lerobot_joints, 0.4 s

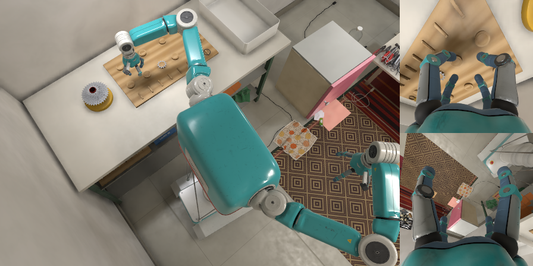R joints 113 84 -81 114 -60 98 145, 375 -304 283, 0 0 -100, 0 100 0, 126, tips 0 -73 123, 72 0 123, 0 72 123, -72 0 123. L joints 77 83 112 109 82 87 18, -129 630 120, 0 0 -100, -98 -20 -1, 53, tips 0 33 123, 33 0 123, 0 -33 123, -33 0 123. Torso joints 387. Base. Camera -237 -268 1332, 17 33 -93, 87 -49 -1
{"right_j1.pos": 112.7, "right_j2.pos": 84.5, "right_j3.pos": -81.0, "right_j4.pos": 113.9, "right_j5.pos": -60.0, "right_j6.pos": 97.7, "right_j7.pos": 144.6, "right_grip.pos": 100, "right_thumb_x.pos": 0.0, "right_thumb_y.pos": -72.6, "right_thumb_z.pos": 123.2, "right_index_x.pos": 72.4, "right_index_y.pos": 0.0, "right_index_z.pos": 123.3, "right_middle_x.pos": 0.0, "right_middle_y.pos": 72.4, "right_middle_z.pos": 123.3, "right_ring_x.pos": -72.4, "right_ring_y.pos": 0.0, "right_ring_z.pos": 123.3, "left_j1.pos": 77.0, "left_j2.pos": 82.7, "left_j3.pos": 112.0, "left_j4.pos": 109.0, "left_j5.pos": 81.7, "left_j6.pos": 86.6, "left_j7.pos": 17.8, "left_grip.pos": 42, "left_thumb_x.pos": 0.0, "left_thumb_y.pos": 33.4, "left_thumb_z.pos": 122.8, "left_index_x.pos": 32.8, "left_index_y.pos": 0.0, "left_index_z.pos": 123.2, "left_middle_x.pos": 0.0, "left_middle_y.pos": -32.9, "left_middle_z.pos": 123.3, "left_ring_x.pos": -33.0, "left_ring_y.pos": 0.0, "left_ring_z.pos": 123.3, "t1.pos": 386.7, "forward.pos": 0.0, "left.pos": 0.0, "turn_left.pos": 0.0}

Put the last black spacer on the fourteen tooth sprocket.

{"right_j1.pos": 112.6, "right_j2.pos": 84.5, "right_j3.pos": -81.0, "right_j4.pos": 113.9, "right_j5.pos": -60.0, "right_j6.pos": 97.7, "right_j7.pos": 144.6, "right_grip.pos": 100, "right_thumb_x.pos": 0.0, "right_thumb_y.pos": -72.5, "right_thumb_z.pos": 123.2, "right_index_x.pos": 72.3, "right_index_y.pos": 0.0, "right_index_z.pos": 123.3, "right_middle_x.pos": 0.0, "right_middle_y.pos": 72.3, "right_middle_z.pos": 123.3, "right_ring_x.pos": -72.3, "right_ring_y.pos": 0.0, "right_ring_z.pos": 123.3, "left_j1.pos": 82.9, "left_j2.pos": 65.4, "left_j3.pos": 109.2, "left_j4.pos": 118.0, "left_j5.pos": 84.5, "left_j6.pos": 87.0, "left_j7.pos": 13.1, "left_grip.pos": 42, "left_thumb_x.pos": 0.0, "left_thumb_y.pos": 33.6, "left_thumb_z.pos": 122.9, "left_index_x.pos": 33.0, "left_index_y.pos": 0.0, "left_index_z.pos": 123.2, "left_middle_x.pos": 0.0, "left_middle_y.pos": -33.3, "left_middle_z.pos": 123.4, "left_ring_x.pos": -32.9, "left_ring_y.pos": 0.0, "left_ring_z.pos": 123.5, "t1.pos": 386.7, "forward.pos": 0.0, "left.pos": 0.0, "turn_left.pos": 0.0}
